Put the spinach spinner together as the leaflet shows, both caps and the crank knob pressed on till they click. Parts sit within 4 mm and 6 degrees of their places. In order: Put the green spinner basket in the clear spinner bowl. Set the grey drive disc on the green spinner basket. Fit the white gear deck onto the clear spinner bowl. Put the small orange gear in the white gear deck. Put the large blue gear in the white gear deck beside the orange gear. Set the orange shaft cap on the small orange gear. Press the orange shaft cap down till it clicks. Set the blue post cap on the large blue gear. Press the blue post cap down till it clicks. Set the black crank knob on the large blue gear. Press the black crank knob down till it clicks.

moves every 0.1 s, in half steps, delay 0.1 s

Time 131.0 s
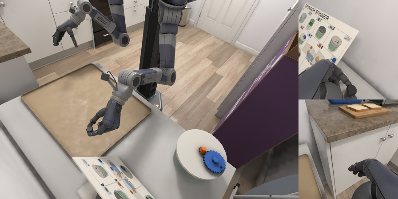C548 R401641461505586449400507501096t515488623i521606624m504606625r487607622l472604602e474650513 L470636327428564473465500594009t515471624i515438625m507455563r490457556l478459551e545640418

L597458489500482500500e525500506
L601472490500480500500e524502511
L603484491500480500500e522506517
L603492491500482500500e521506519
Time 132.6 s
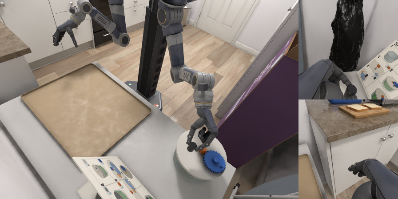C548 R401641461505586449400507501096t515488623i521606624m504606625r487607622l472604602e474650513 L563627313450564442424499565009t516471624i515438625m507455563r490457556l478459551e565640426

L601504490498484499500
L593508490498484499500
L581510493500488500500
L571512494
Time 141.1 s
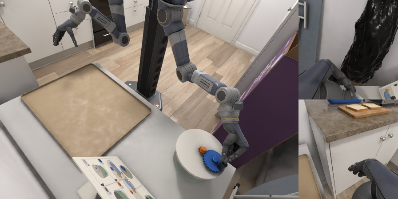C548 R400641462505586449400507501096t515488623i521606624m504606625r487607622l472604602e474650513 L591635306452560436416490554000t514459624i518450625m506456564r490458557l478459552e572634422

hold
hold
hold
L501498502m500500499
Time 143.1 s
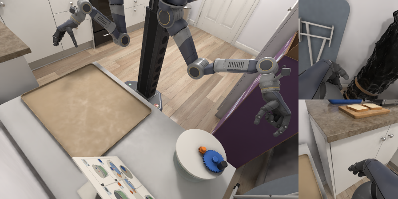C548 R401640461505586449400507501096t515488623i521606624m504606625r487607622l472604602e474650513 L630614331452560437416489554039t515491624i515416625m506457574r490460566l479461559e584624422

hold
L499498502
hold
hold
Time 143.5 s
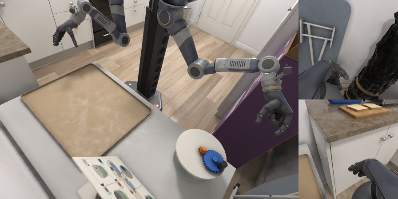C548 R401641461505586449400507501096t515488623i521606624m504606625r487607622l472604602e474650513 L631613332452561437416489554039t515491624i515416625m506457574r490460566l479461559e584624421

hold
hold
hold
hold
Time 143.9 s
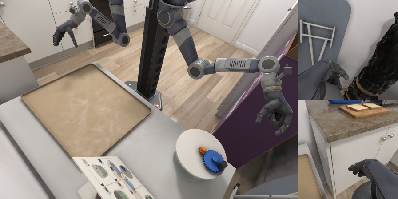C548 R401641461505586449400507501096t515488623i521606624m504606625r487607622l472604602e474650513 L631613332452561437416489554039t515491624i515416625m506457574r490460566l479461559e584624421

hold
hold
hold
hold
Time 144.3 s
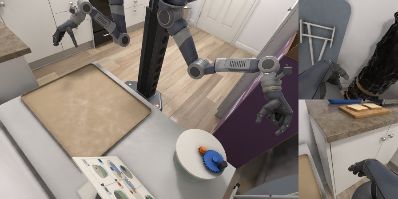C548 R401641461505586449400507501096t515488623i521606624m504606625r487607622l472604602e474650513 L631613332452561437416489554039t515491624i515416625m506457574r490460566l479461559e584624421

done
